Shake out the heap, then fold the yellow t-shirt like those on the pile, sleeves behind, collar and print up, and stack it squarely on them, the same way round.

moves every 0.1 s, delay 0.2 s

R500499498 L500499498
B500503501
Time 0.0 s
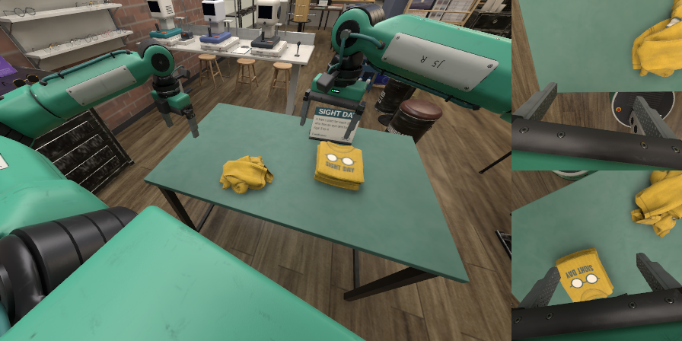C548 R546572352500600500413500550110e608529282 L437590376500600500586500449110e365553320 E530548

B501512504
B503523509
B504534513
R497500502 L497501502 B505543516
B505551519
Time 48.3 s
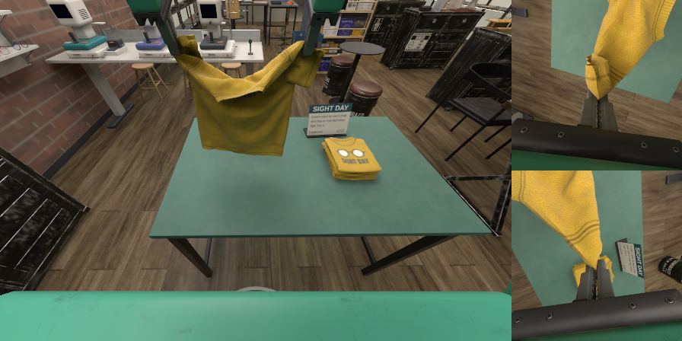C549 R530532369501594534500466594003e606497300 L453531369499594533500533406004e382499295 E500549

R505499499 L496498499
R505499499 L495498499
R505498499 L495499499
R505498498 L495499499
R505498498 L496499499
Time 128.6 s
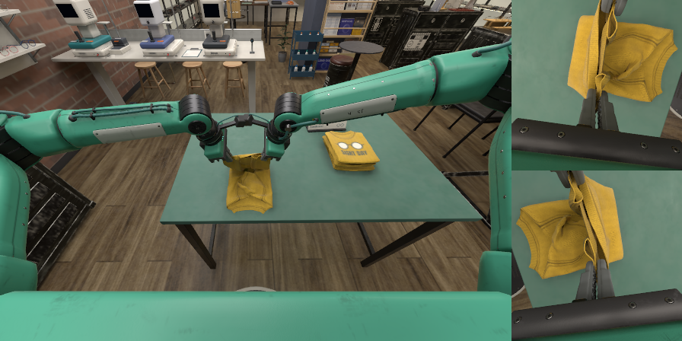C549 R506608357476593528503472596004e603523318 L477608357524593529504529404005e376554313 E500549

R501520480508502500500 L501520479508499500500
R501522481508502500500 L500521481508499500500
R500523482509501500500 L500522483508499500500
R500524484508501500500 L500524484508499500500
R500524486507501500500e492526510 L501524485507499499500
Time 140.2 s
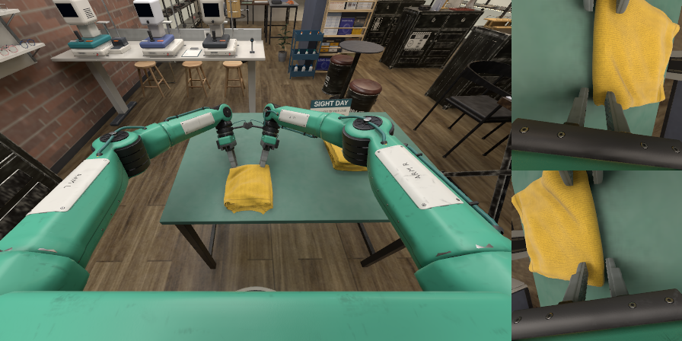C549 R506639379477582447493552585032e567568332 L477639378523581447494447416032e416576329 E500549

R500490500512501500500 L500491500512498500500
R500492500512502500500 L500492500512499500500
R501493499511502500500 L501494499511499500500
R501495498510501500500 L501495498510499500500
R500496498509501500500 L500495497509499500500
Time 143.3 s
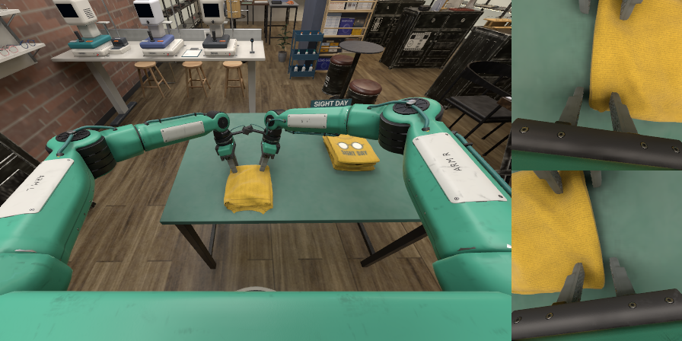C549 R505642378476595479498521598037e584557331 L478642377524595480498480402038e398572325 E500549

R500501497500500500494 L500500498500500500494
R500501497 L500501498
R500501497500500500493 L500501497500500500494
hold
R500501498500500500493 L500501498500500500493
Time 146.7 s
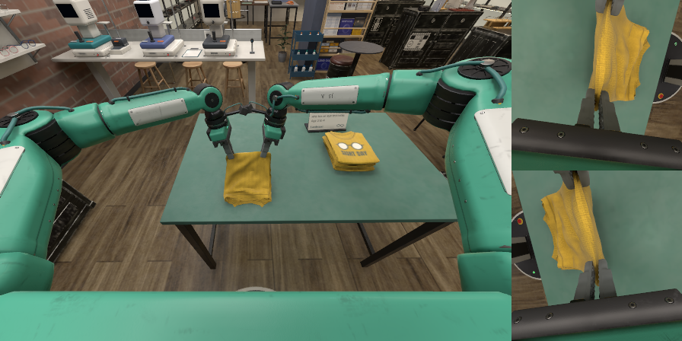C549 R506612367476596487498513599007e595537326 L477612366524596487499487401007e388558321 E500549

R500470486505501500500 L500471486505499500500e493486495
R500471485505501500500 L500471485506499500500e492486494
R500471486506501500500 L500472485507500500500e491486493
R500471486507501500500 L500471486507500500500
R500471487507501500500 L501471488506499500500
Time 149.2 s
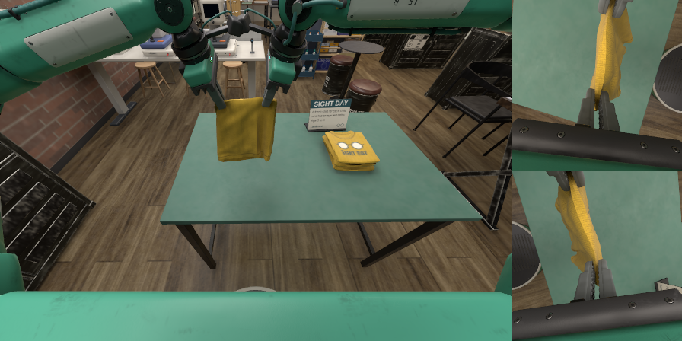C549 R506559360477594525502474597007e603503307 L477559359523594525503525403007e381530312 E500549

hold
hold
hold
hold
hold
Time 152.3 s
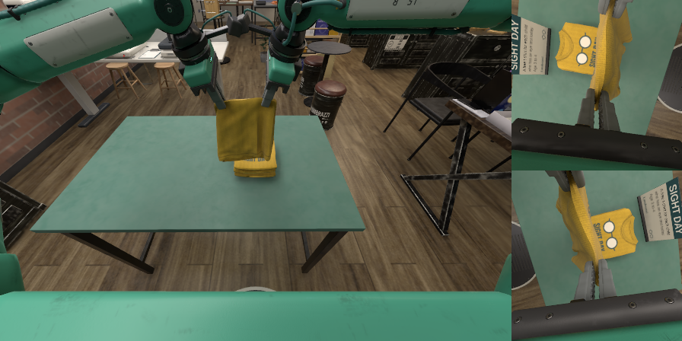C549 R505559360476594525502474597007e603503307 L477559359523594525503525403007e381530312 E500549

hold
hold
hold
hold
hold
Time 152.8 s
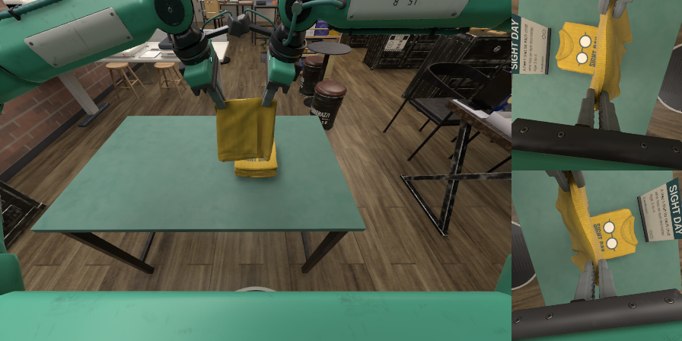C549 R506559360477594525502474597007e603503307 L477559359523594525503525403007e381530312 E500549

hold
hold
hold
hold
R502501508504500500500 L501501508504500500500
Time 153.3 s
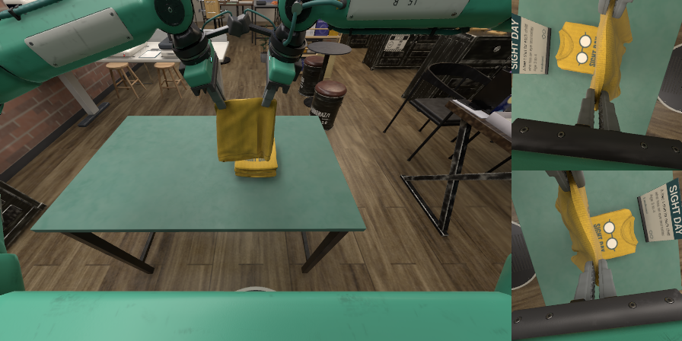C549 R506559360477594525502474597007e603503307 L477559359523594525503525403007e381530312 E500549

R503502519508501500500 L503502519508499500500
R504504530511502501500 L505504530511499500500
R505505537513502501500 L506505537513499499500
R507506540515502500500e496504505 L506505540515499499500e508506507
R506505540515502500500e495503505 L506505541516498500500e508505507
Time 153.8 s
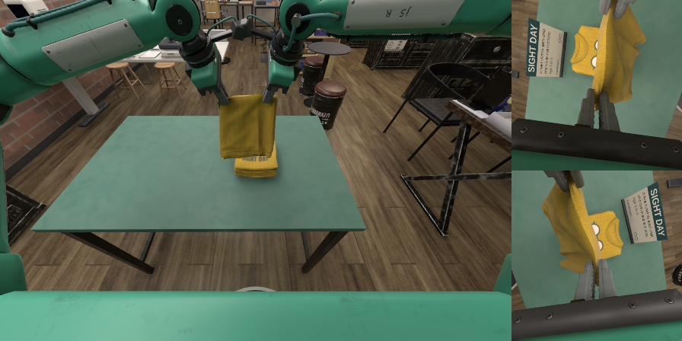C549 R507560370477590537504463593007e603504308 L479560370523590537505537407007e383531314 E500549

R506503539515502501500 L506504539516498500500e509507508
R506504540516502501500 L506504539516499499500e509509508
R506504540516502500500 L506504540516499499500e509510508
R506504539515502500500 L505504540515498499500e511511509
R506503536514502501500 L505503536514498499500e511511509
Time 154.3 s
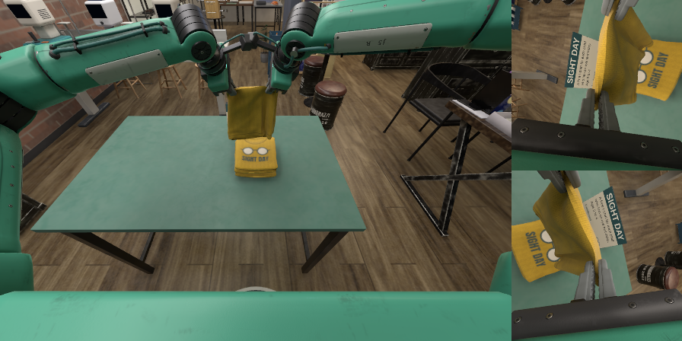C549 R510564393478576561507439579006e601506311 L481564392523576561508561421007e387534317 E500549

R505503531513502501500 L505502531513499499500e511509508
R504502524511501501500 L504501524511499500500e508509506
R503500516508501500500 L503500516508499500500
R502499507504501500500 L502499508505500500500
hold
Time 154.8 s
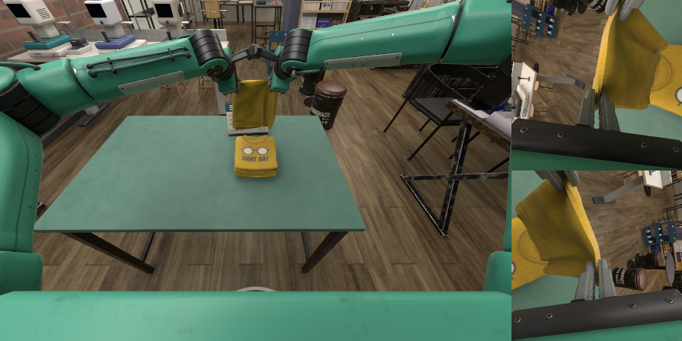C549 R512566410479561577510423563006e598511314 L484566409521561577510576436007e392539321 E500549

R500498499
hold
hold
hold
hold
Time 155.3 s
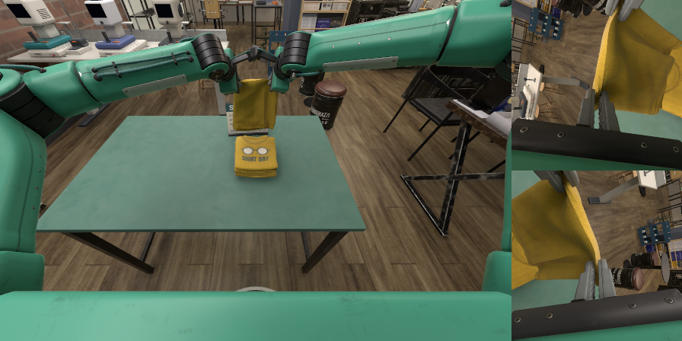C549 R512566411479559578510422562006e598512315 L484566411521559578510578438007e392540322 E500549

hold
hold
hold
hold
hold
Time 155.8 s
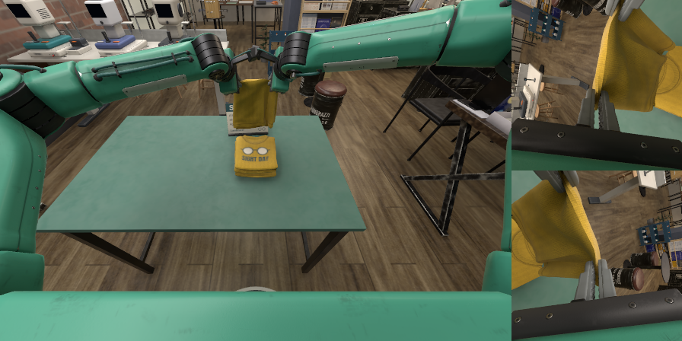C549 R512566411479559578510422562006e598512315 L484566411521559578510578438007e392540322 E500549

hold
hold
hold
hold
hold
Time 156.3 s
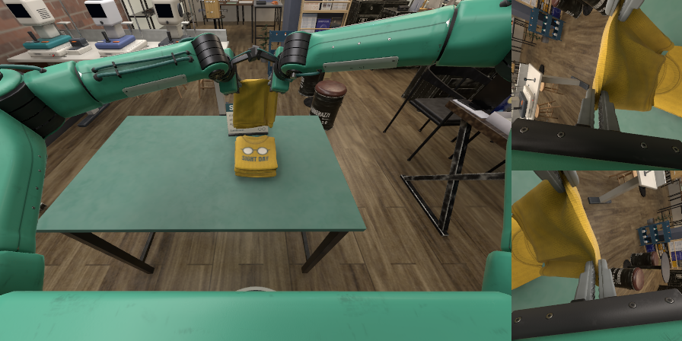C549 R512566411479559578510422562006e598512315 L484566411521559578510578438007e392540322 E500549

hold
hold
hold
hold
hold
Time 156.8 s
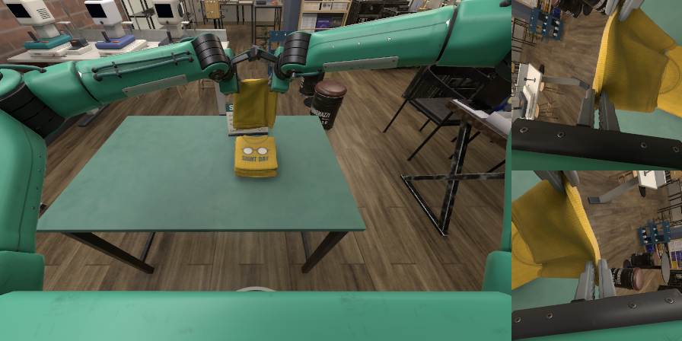C549 R512566411479559578510422562006e598512315 L484566411521559578510578438007e392540322 E500549

hold
hold
hold
hold
hold
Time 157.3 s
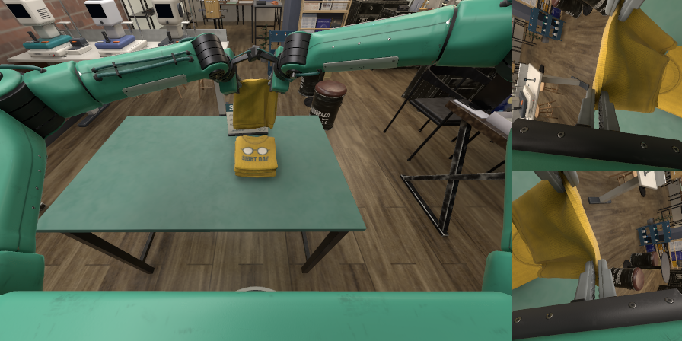C549 R512566411479559578510422562006e598512315 L484566411521559578510578438007e392540322 E500549

hold
hold
hold
hold
hold
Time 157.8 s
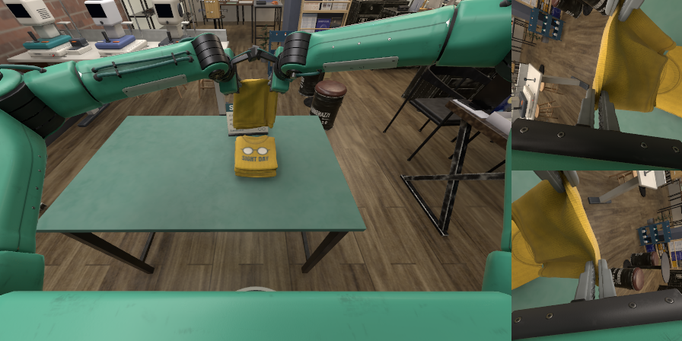C549 R512566411479559578510422562006e598512315 L484566411521559578510578438007e392540322 E500549

hold
hold
hold
hold
R501501504 L500500504
R502503509 L501503509
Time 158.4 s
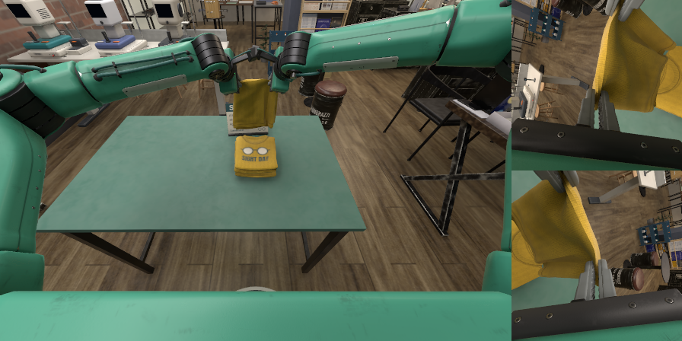C549 R512566411479559578510422562006e598512315 L484566411521559578510578438007e392540322 E500549

R502506515 L502506514
R502509518 L502509517
R502513517 L501512517
R502515514 L501514514
R501517509 L501517509500500500500
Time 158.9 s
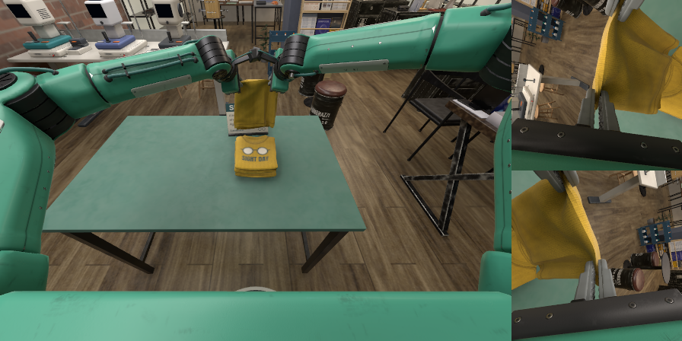C549 R513569418479559578510422562006e596515318 L484569417521559578510578438007e396542324 E500549

R501519504e494511507 L500519504
R501521501 L500521501
R500521499 L499521499e502510502
R500519494 L500519493
R500515487 L500514487
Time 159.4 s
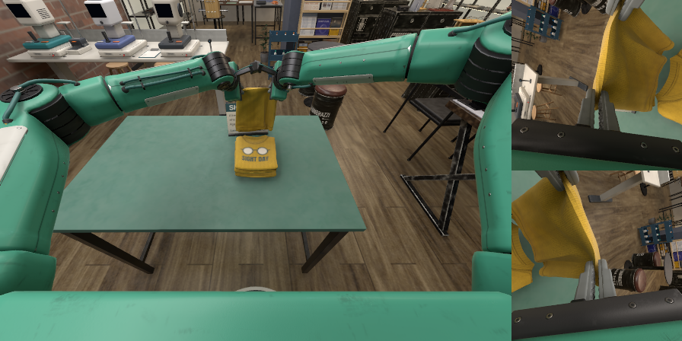C549 R513579423479559578510422562006e594521321 L485579422521559578510578438007e398548325 E500549

R500509481 L499510481
R500506478 L499506478
R499505477 L500505477
R500506477e506501498 L499506477
R499506477e505501498 L500506477
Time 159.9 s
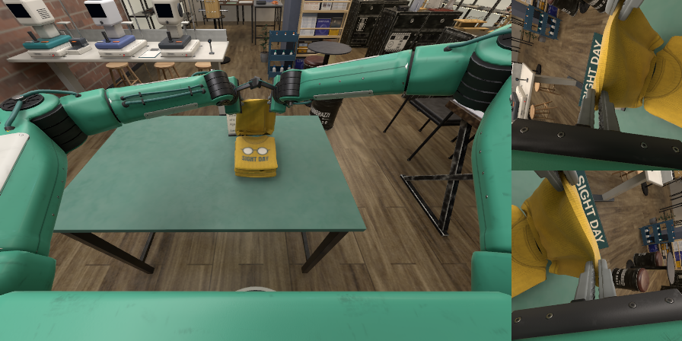C549 R513587416479559578510422562006e597524321 L485587415521559578510578438007e394551324 E500549

R499506477501500500500e506502498 L499506477
R499506477 L499506477501500499500
R500507478 L499506478e493502496
R499507480501500500500 L499507480e495501497
R499505482 L500505482e496505498
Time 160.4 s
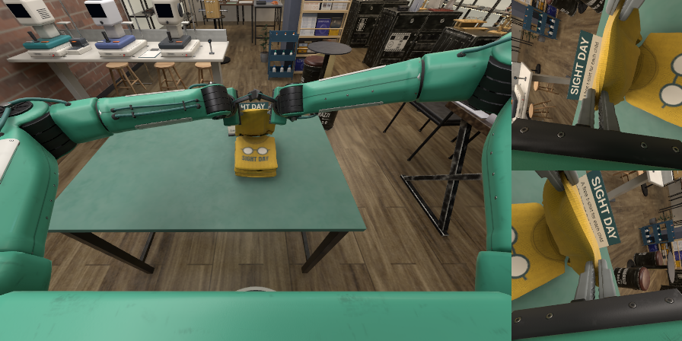C549 R513590404479558579510421561006e601525319 L484590403521558578510578439007e389553321 E500549

R499503486 L499503485e496504498
R500503489 L499503489
L500502494
R500499498
hold
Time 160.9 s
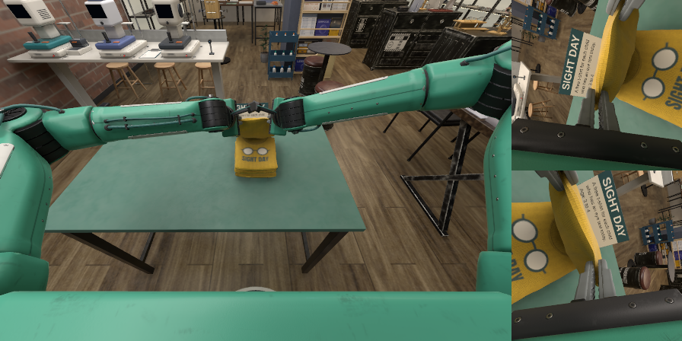C549 R512594396479558579510421560006e604527319 L484594395521558579511579439007e386555320 E500549

hold
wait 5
R500499498 L500499498
R500501494 L500501494501500500500
R500504490 L499503489
R500507485501501500500 L499507484501499501500
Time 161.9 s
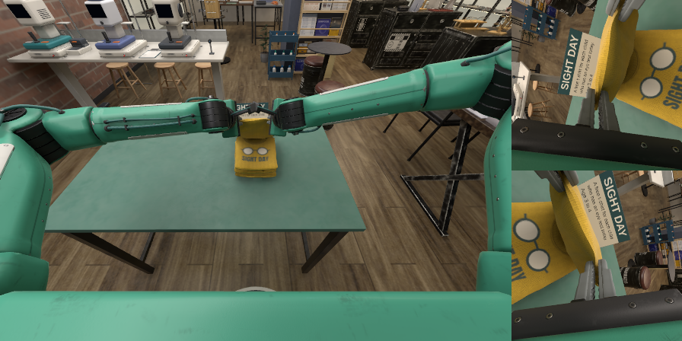C549 R512594395479558579510421560006e604527319 L484594395521558579511579439007e386555320 E500549

R499509482 L499510482
R499512481 L500512481501500500500
R500512481501500500500e500508502 L499512481
R500513482 L499513481501500500500
R499514482501500500500 L499513482
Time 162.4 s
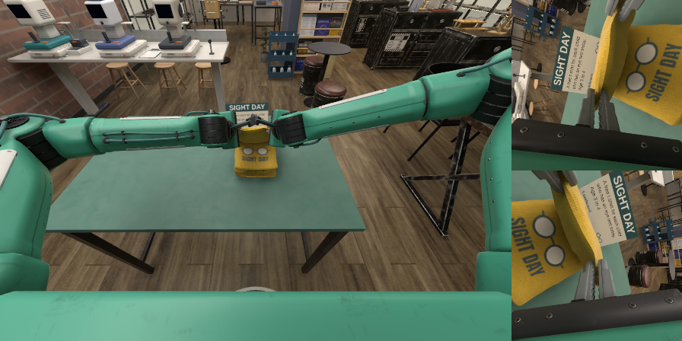C549 R512599387480557580511421560006e605530320 L483599386521557580511580440007e384558318 E500549

R499515483 L499514483501500500500
R499515484501500500500 L499515484501500500500e498509498
R499516485 L500516485501500500500e500509499
R499516486501501500500 L500516486501500500500
R500518487 L499517486501500500500
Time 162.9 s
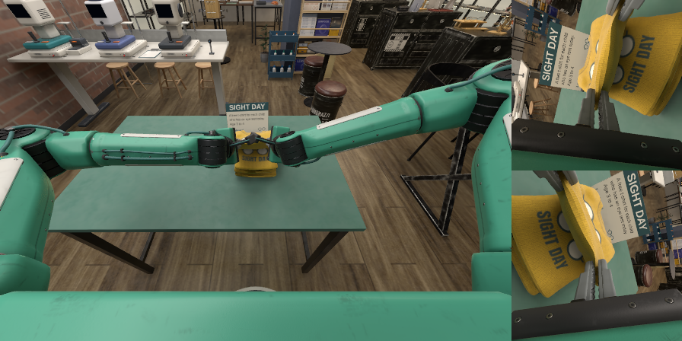C549 R511607378479556580511420558006e606535321 L483607377521555581511581442007e382563317 E500549

R500518488501500500500e496513504 L499518488
R500517489 L500518489
R500515491 L500515491
R500512493 L500512493
R500509495 L500508495
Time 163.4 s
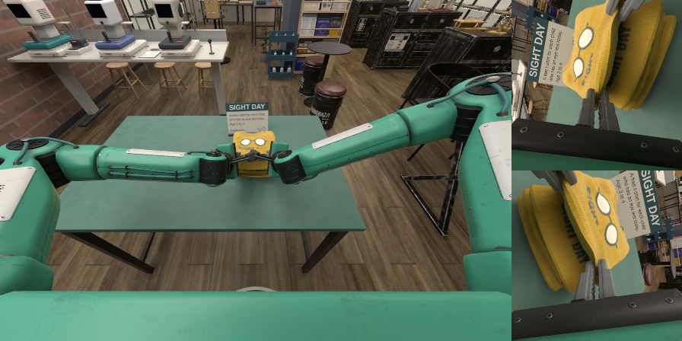C549 R511617372480555581511419557006e604542323 L483617371520555581511581442007e381570316 E500549

L500504497
hold
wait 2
R501500498 L501499499
R502500498 L502500499
R503501497 L502501498
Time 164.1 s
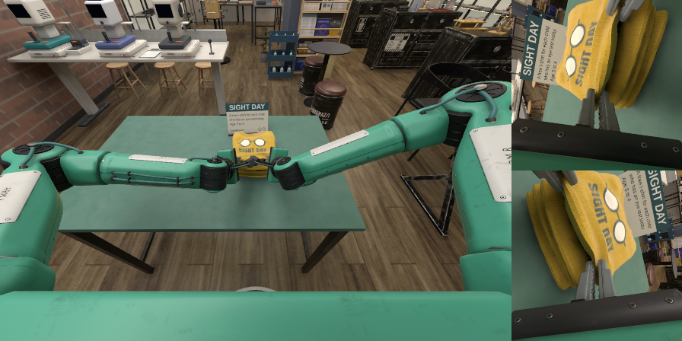C549 R511620371480555581511419557006e604546324 L483621370520555581511581443007e381573315 E500549

R503501496499500500500 L502501498
R503502496 L503501498499500500500
R503501497 L503501499
R504501497 L502501499
R503501497499500499500 L502501498
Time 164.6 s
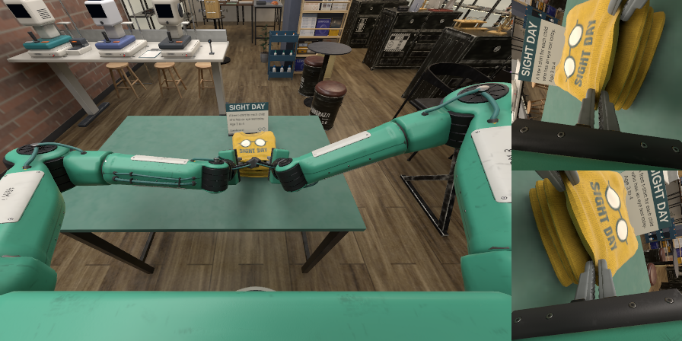C549 R512621369480555581511419558006e605546323 L484621370520555581511581442007e382574316 E500549

R502501497 Le502497502
R501500497 L501500499
hold
L500500499499500500500
L500499499
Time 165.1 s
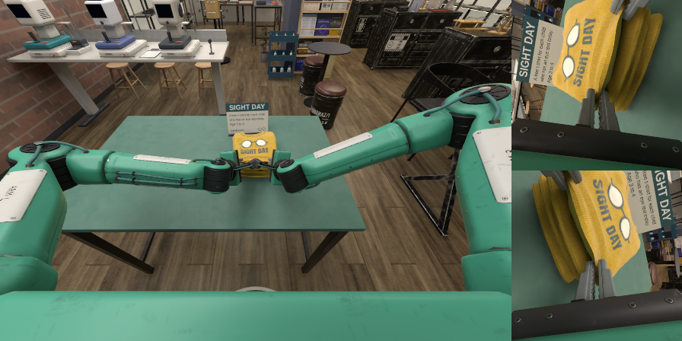C549 R514622368480556580510420559006e606546323 L485622370520556581511581442007e383573317 E500549

hold
hold
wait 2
R500498499500500501508 L500498499501500500508
hold
R500498500500500500512 L499498499500501500515
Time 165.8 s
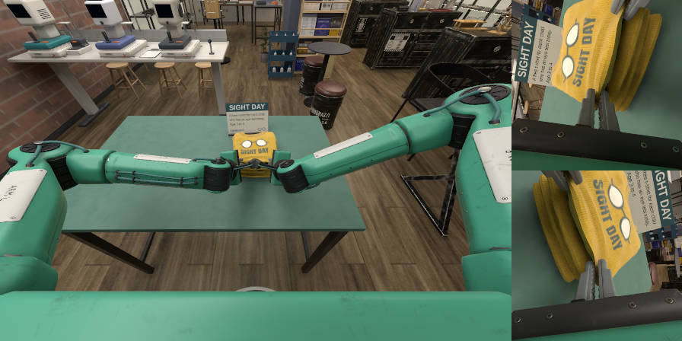C549 R513622368480556580511420559006e606546323 L485622370521556580511580441007e383573317 E500549

R500498500500499500500 L499498499
R499497500 L499497499500500500500
hold
hold
hold
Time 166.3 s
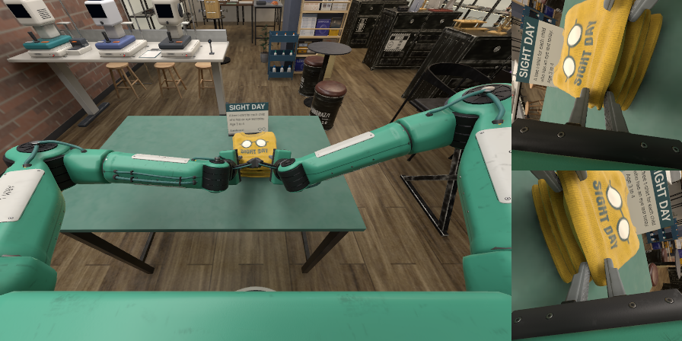C549 R513622369479556580511420559022e607546322 L484622370521556580510580441022e383573316 E500549

R500499490499500500500e499498500 L500500490498500500500
R500498480496500500503e500494499 L501499479495500500503
R499493473492500500500e500486498 L500493471491501500500
R499487470488499500506 L500487468488501501504
R500480474487498499500 L500480473487501501500
R501476481487496498505 L500476480486500500505
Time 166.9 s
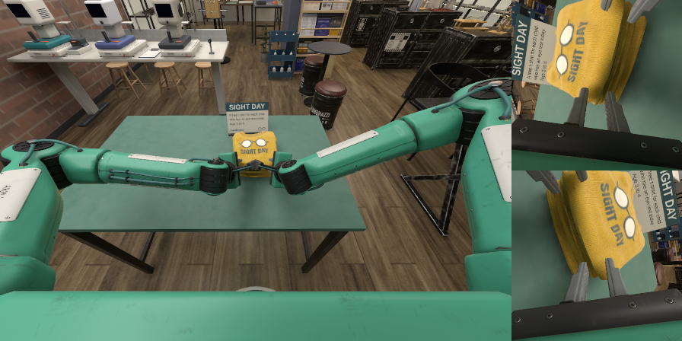C549 R513620362479561576511424564025e607543322 L484621362522562575510575435025e382571316 E500549

R502477489490492496500 L499478489487497499500
R503482494493488494505 L498482495489493498505
R504484497495486493500e506471486 L498484498491491498500
R505484497496485493505e503472486 L498484499491491498505
R505484497496485493500e504474486 L497484499491492498500
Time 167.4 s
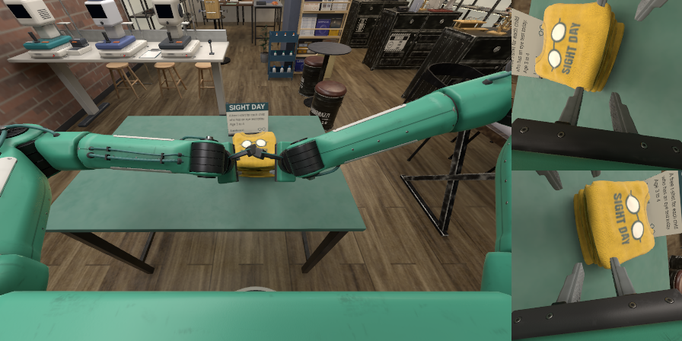C549 R514610353475576560497438578038e611528316 L484610353520578560514558420038e381562317 E500549

R506485497496485493504e502475486 L496485499491491498504
R505486497496485493500e501478487 L496486498491491497500
R506486498496485492505e501483489 L495487499491491497505
R506487498496486492500e506494493 L493487500491491498500
R506488498496486493505e510503496 L493488500491491498505
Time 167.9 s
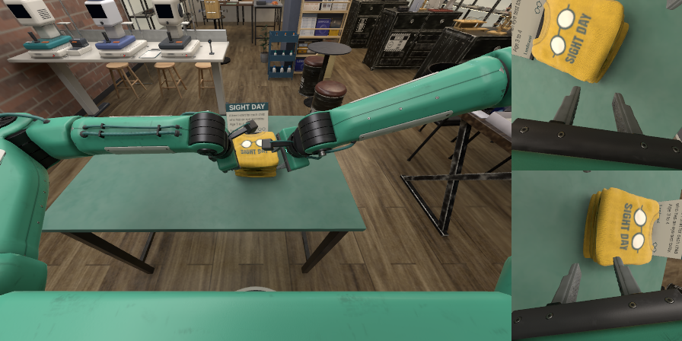C549 R517602352471584546467446578047e613513308 L482602353515586549530543415047e382557318 E500549

R507490499496485493500e508504497 L493489500491491497500
R508490500496485493505e505501497 L492490500491492498505
R507490500496485493500e503501498 L490490500491492498500
R508491500496485493505e502502499 L489491501490491498505
R509493501496485493500 L488492502491491497500
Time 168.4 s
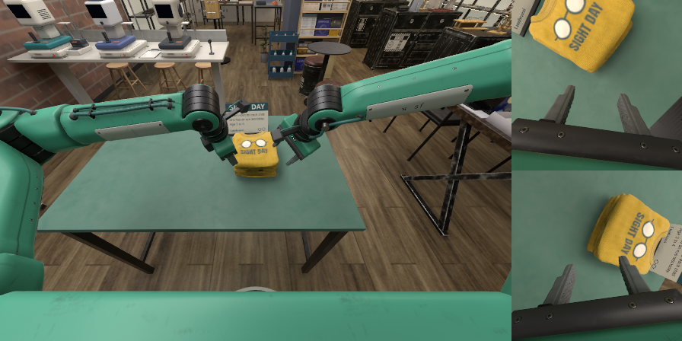C549 R520597352473591532440458569062e617512304 L478597353512593535546526415062e381554317 E500549

R509493502497485493505 L488493502491491497505
R510494503497485492500 L487495502491491498500e495496496
R510495504496485492503 L486495502491491498504e495496496
R509497505496487493500 L486496503492492498500
R509498505497488494500 L487498503493493498500
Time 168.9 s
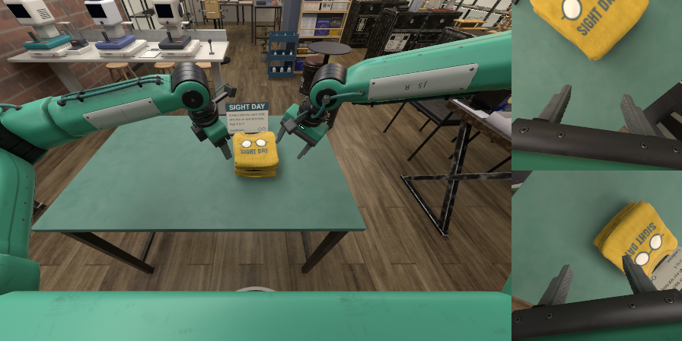C549 R525592353478596518419472551072e618513304 L472592354512597520561509421072e378552315 E500549

R508500504498491496500 L489499502494495498500
R506499503499494497500 L492499501495496499500
R503499501499497498500 L496499500
R501499499500499499503
L500499499
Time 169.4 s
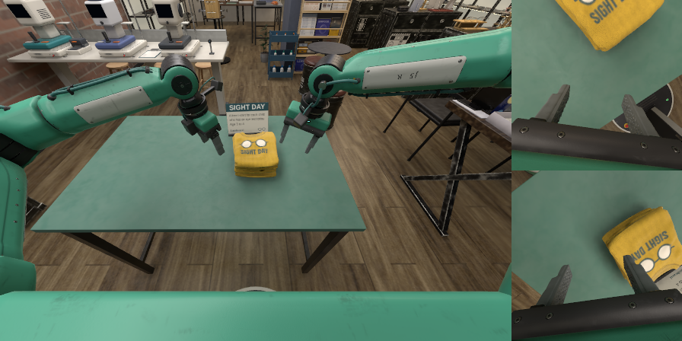C549 R530592356485598509408483535075e617515306 L465592356514599509570497428076e375553312 E500549

R500499499500500500500
hold
hold
hold
hold
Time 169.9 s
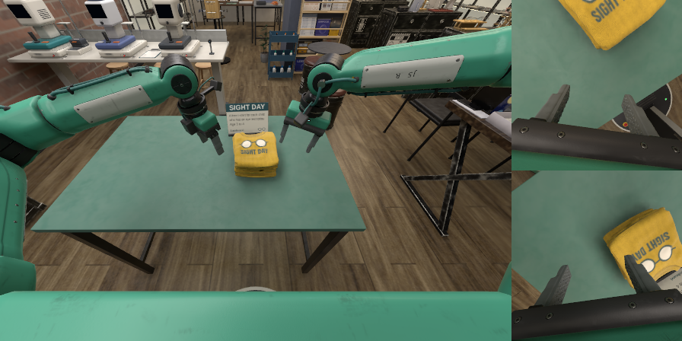C549 R530592356486599509407484534078e617515306 L465592356514599508570496429076e375553312 E500549

hold
hold
hold
hold
hold
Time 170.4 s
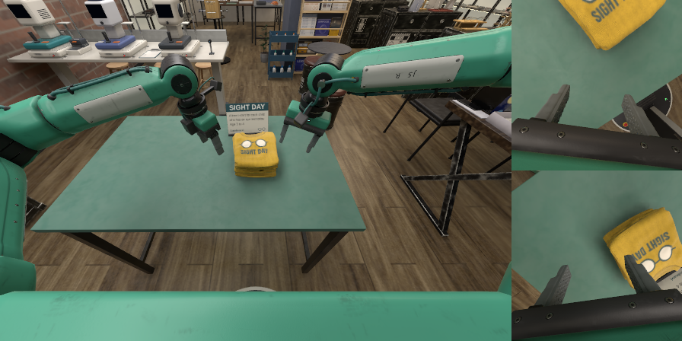C549 R530592356486599509407484534078e617515306 L465592356514599508570496429076e375553312 E500549

hold
hold
hold
hold
hold
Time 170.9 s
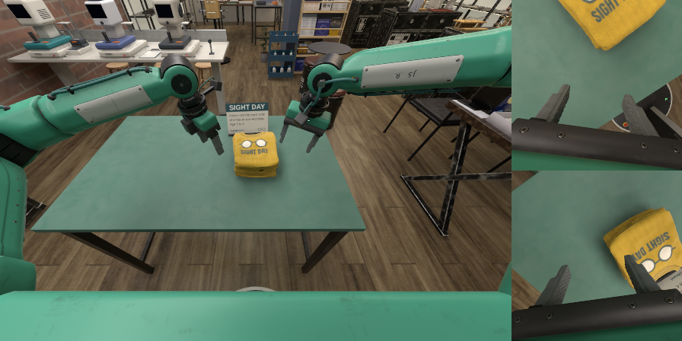C549 R530592356486599509407484534078e617515306 L465592356514599508570496429076e375553312 E500549

done
